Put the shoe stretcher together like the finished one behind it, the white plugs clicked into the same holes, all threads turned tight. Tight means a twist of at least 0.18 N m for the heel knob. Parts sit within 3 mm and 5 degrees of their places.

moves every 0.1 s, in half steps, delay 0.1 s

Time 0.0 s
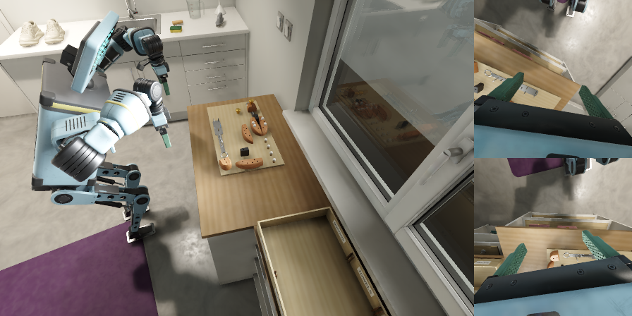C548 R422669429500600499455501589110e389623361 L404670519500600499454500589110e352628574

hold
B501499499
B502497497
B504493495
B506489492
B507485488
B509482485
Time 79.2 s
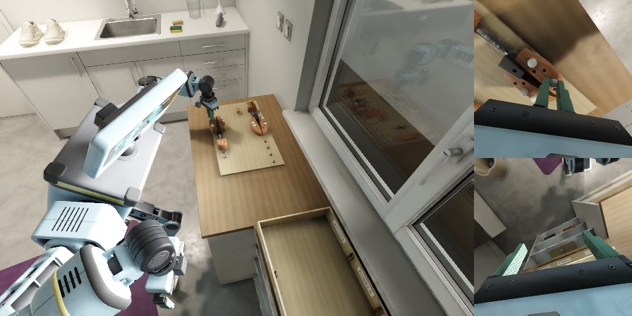C548 R456669296500600499505501600110e393624253 L457724527500600500434500575014e380674533

L500510500
hold
hold
hold
L500506500
L500512500
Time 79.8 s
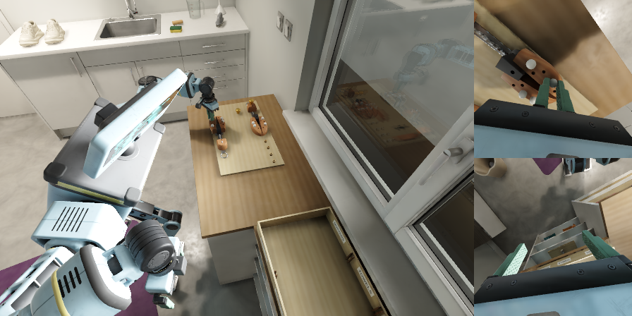C548 R456669296500600499505501600110e393624253 L457726527499600500434499575014e380674533

L500514500
L500518500
L500524500
L500530500
L501530501
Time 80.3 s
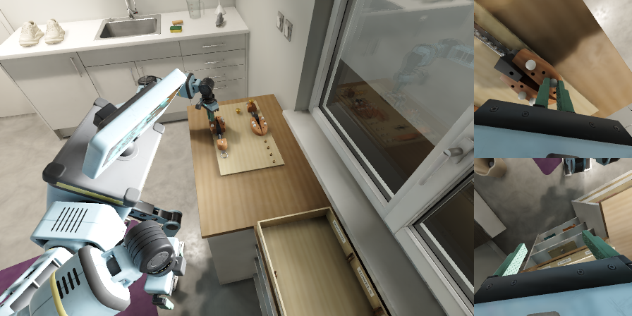C548 R456669295500600500505500600110e393624253 L457727527500600501434499575014e380673533

L501524501
L499514501
L499504501500500503510
L499502501500500503506
L501502499500500500500
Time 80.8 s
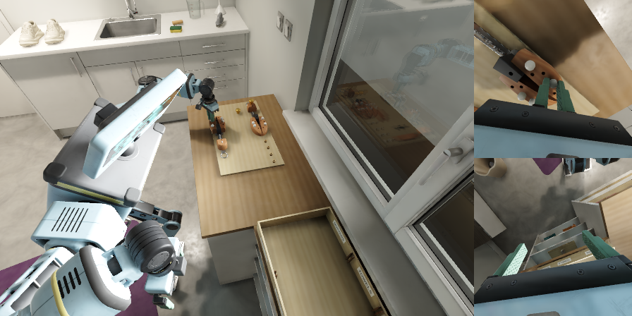C548 R456669296499600500505501600110e393624253 L457727528499600500434499575024e380673533

hold
hold
hold
L500496500e501510499
L500490500e500506500
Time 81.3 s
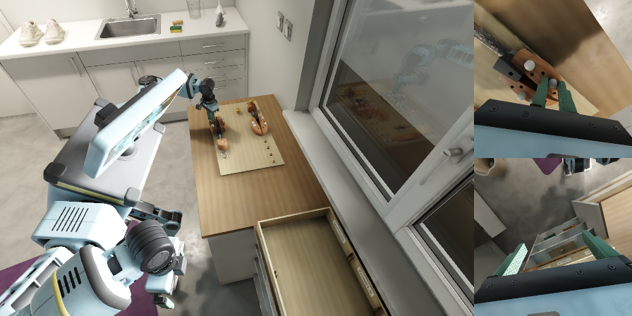C548 R456669296500600499505501600110e393624253 L457727527499600500434499575020e380673533

L500482500
L500480500
L512478508500498500500
L529478519500494500524
L559480540500488500500
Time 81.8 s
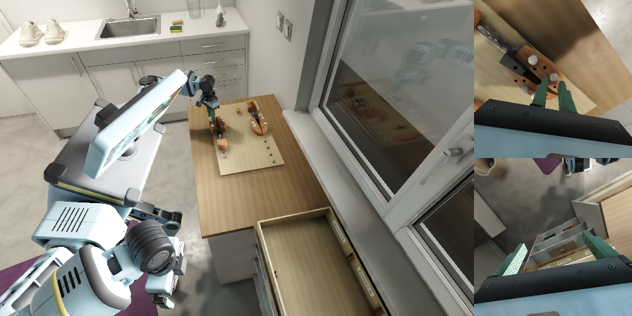C548 R456669296500600499505501600110e393624254 L460722529499600500432499574025e383673534

L587482561500484500500
L604490573500482500500
L608500575500480500500
L599514569500480500500
Re500498500 L588524563501482499500e606474473
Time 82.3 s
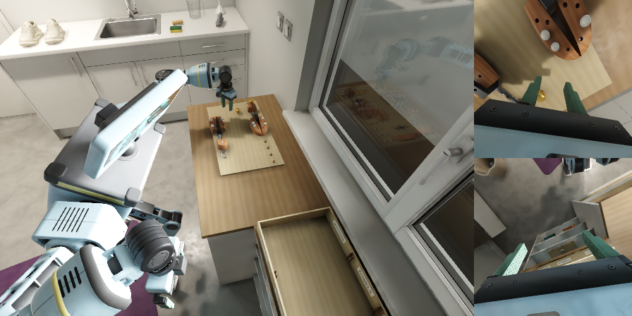C548 R456669296500600499505501600110e393624254 L483720546499600499422499563044e404666534

L569528551501486499500
L548524534501490499500
L525520518
L510508507
hold
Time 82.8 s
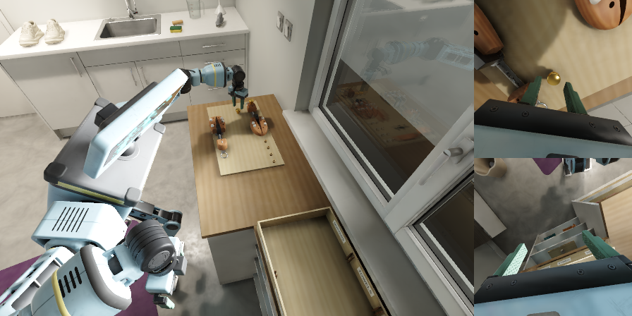C548 R456669296499600499505501600110e393624254 L496726556499600499416499555044e425663527

L499500501501500499500
hold
hold
L500506500
L500516503
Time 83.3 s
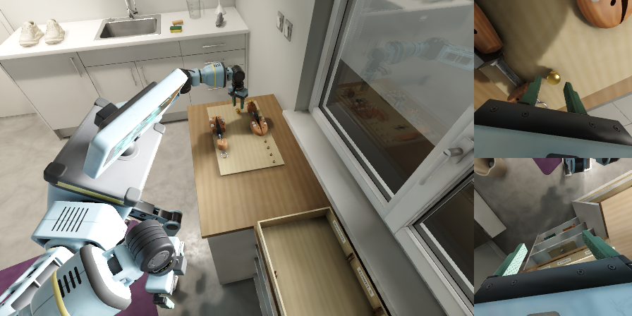C548 R456669296500600499505501600110e393624254 L496726556499600500417499555044e425663528

L500524503
L500524500
L500522500
L500518500
L500514500
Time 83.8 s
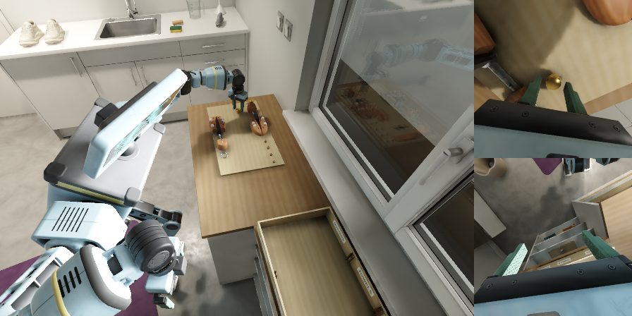C548 R456669296500600499505501600110e393624254 L496732556499600500417499555044e426665527

hold
L500502500
L500500500500500500471
hold
hold
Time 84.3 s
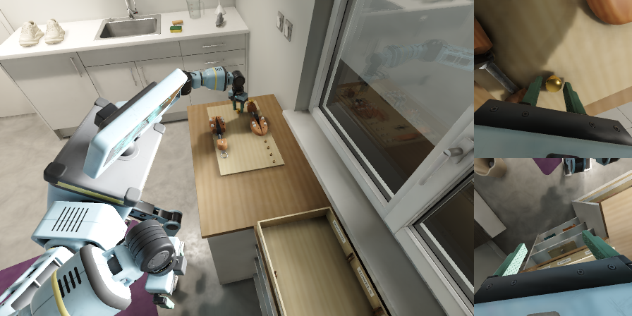C548 R456669296500600499505501600110e393624254 L496733556499600500417499555034e426665527

hold
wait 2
L500490500
L499476499
L495462486500494500500
L488454467500488500500
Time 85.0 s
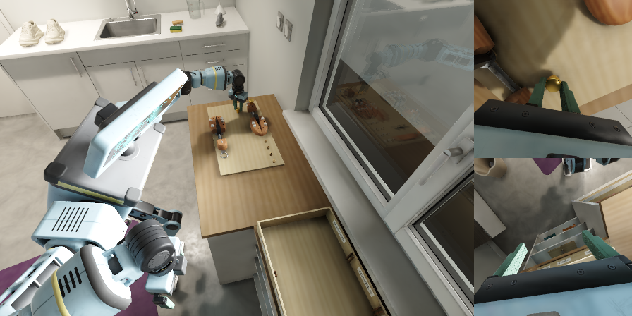C548 R456669296500600499505501600110e393624254 L496731556499600500417499555028e426665528

L480448437500476500500
L471444407500464500500
L464446388500456500500
L462452377499454501500
L461468373499452501500
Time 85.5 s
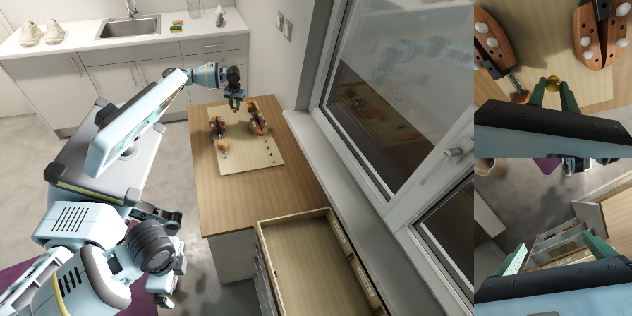C548 R456669296499600499505501600110e393624254 L489716533500600501404500528028e411664532

L459484371499450501500
L459500371499450501500
L461508370499452501500
Re500500500 L462514371497452500500e516490496
L463516378497454500500
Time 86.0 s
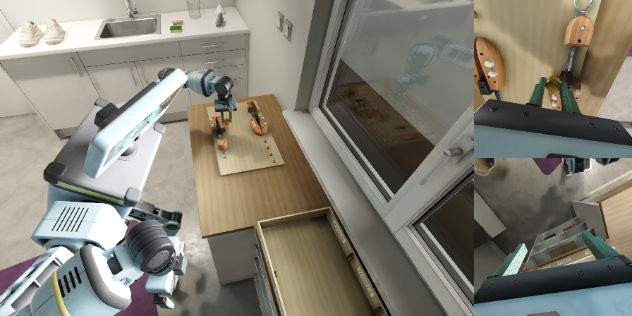C548 R456669296499600499505501600110e393624254 L479714499500600501401500483028e410663532

L472512408499466501500
L482510443499478501500
L493506471
L497504491499496501500
hold
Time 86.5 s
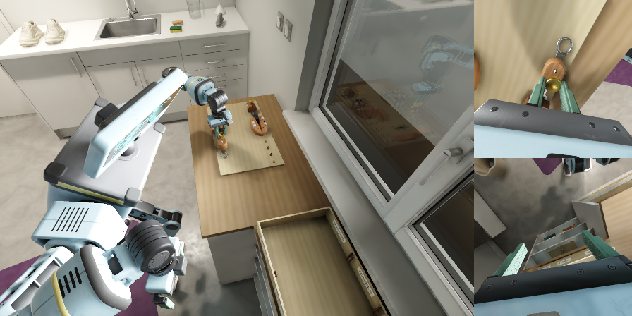C548 R456669296499600499505501600110e393624254 L473716481500600500408500461028e415662531

L500500500
hold
L502502496
L502504493
L502506490
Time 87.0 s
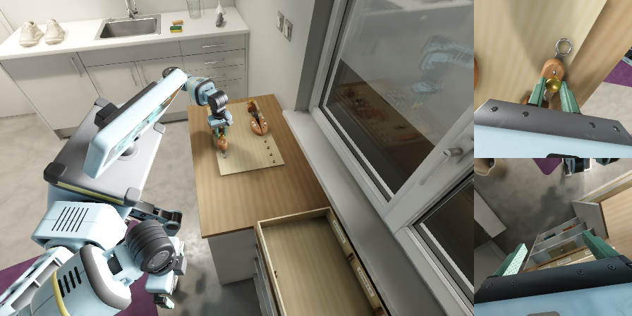C548 R456669296500600499505501600110e393624254 L474717481499600500408499461028e415662531

L502510490
L502510493
L500510497
L500510500
L500510500
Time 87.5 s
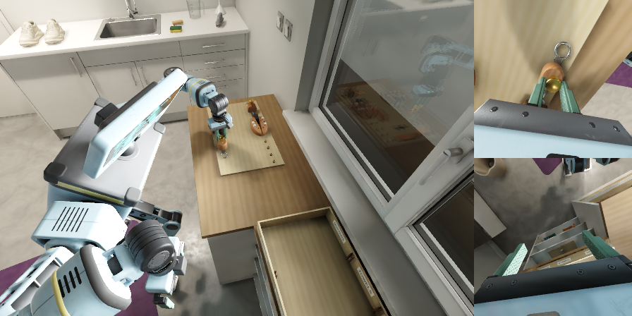C548 R456669296500600499505501600110e393624254 L474719479499600500408499461028e417662531

hold
L500502500
hold
hold
L500504500
L500508500500504500500
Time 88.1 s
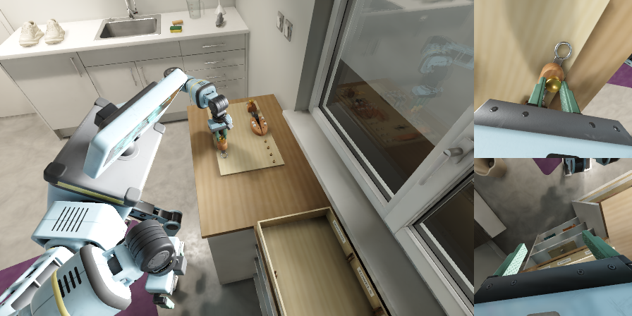C548 R456669296500600499505501600110e393624254 L474721479499600500408499461028e417662531

L500506500500522500500
L500504500500546500500
L500504500500578500500
Re500500500 L500502500500606500500e501494499
L500502500500618503500
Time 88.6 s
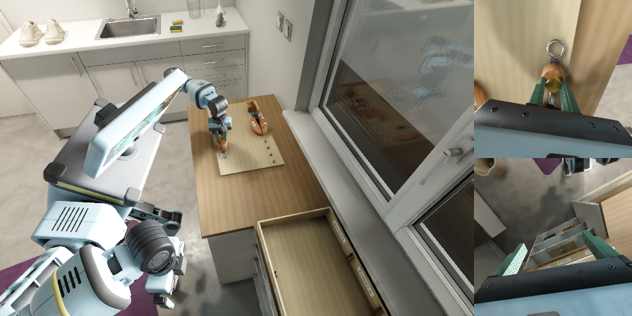C548 R456669296500600499505501600110e393624254 L474722479501600500401501515028e416662531

L500502500500620503500
L499502501501618501500
L499502501501618501500
L497502503501620501500
Re500500500 L497502503501620501500e501494499
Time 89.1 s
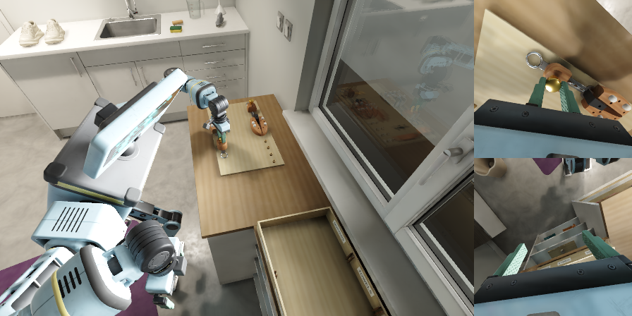C548 R456669296499600500505500600110e393624254 L474722479500600499469501595028e417663531

L497502503503620500500
L498502504503620500500
L498502504503620500500
L498502504503614500500
L500502506503586500500
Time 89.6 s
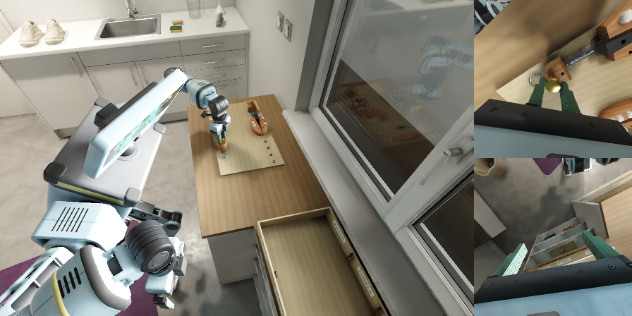C548 R456669296500600500505500600110e393624254 L474722478499600499571501570028e417663531

L500502506503556500500
L500502506501540499500
Re500500500 L500502506501538499500e499494501
L500502506503538500500
L500502506503542500500
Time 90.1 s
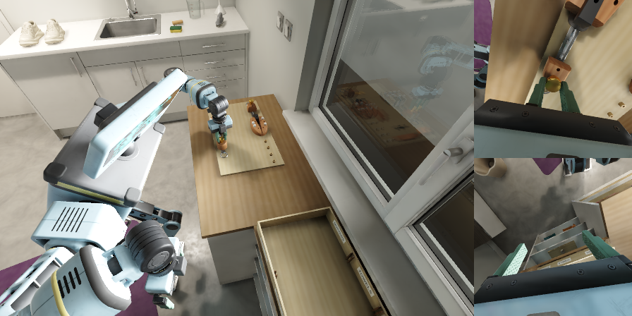C548 R456669296500600500505500600110e393624254 L474722479499600499594501533028e417662531

L500502506501568499500
L500502506501600499500
L501502504501616499500
L501502504501618499500e500498500
L501502504500618497500
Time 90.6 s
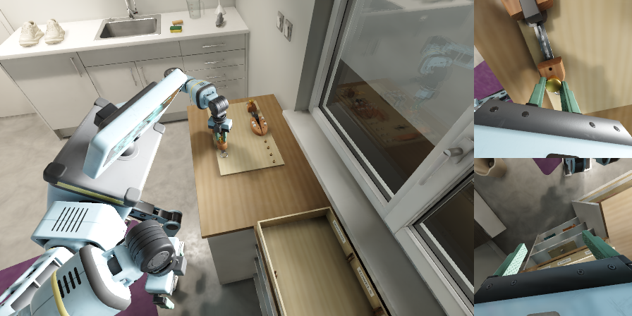C548 R456669296500600500505500600110e393624254 L474722479498600499591501458028e417663531

L503502503500620497500
L503502503499620499500
Re499500501 L504502502499620499500e500496500
L504502502499618499500
L503502500499616499500
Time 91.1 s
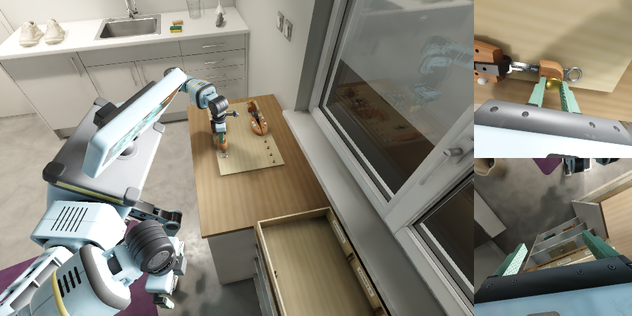C548 R456669296500600500505501600110e393623254 L474722479499600500492500400028e417662531

L503502500499594499500
L503502497499568499500
L503502497499536499500
hold
L503502497499502501500
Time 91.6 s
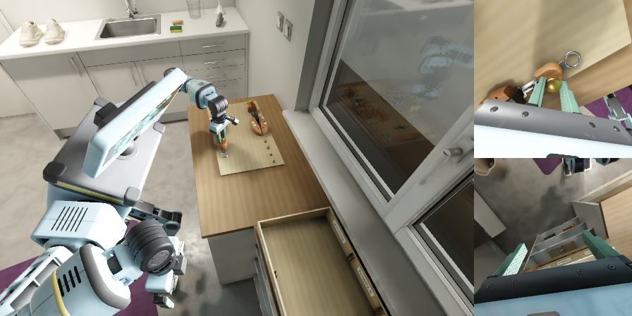C548 R456669296500600499505501600110e393623254 L474722480499600500442500418028e416663531

hold
L503502497499500499500
hold
L502504496499500499510
L503502497
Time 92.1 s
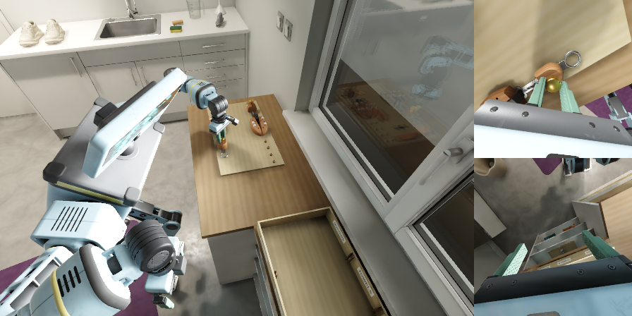C548 R456669296500600499505501600110e393623254 L474722479499600500441500419035e417663531

L501500499500496500500
L500498500500472500500
L500498500500442500500
Re499500501 L500500500500414500500e500494500
L500500500500394500500
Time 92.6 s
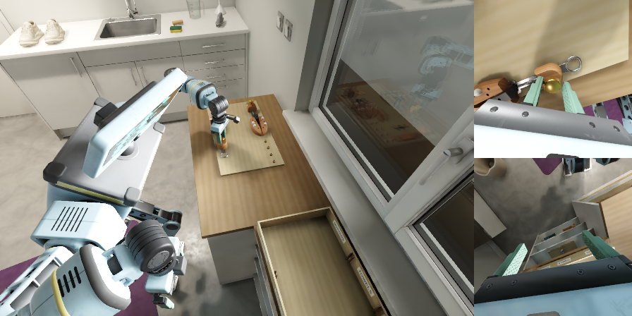C548 R456669296500600499505501600110e393623254 L474722479499600500477500403038e417662531

L500498500500384500500
L500500500500380500500
L500500500500380500500
L500500500500380500500e500496500
Re503506497 L500500500500380500500
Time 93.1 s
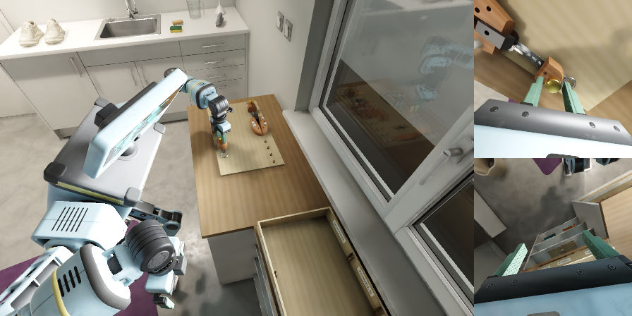C548 R456669296500600499505501600110e393623254 L474722479499600499576500436038e417663531

L500500500500380500500e500498500
L500500500500382500500
L501500499501382499500
L500502500500380500500
Re499500501 L500500500500380500500e500496500
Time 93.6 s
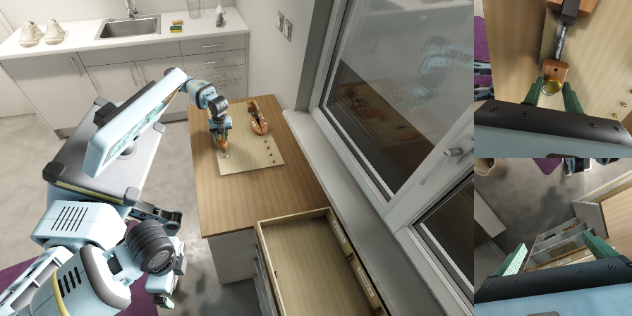C548 R456669296499600499505501600110e393623253 L474722479500600500592500540038e417663531

L500500500500380500500
L500500500500382500500
L500500500500382500500
L500500500500380500500
Re499500501 L500500500500380500500e500494500
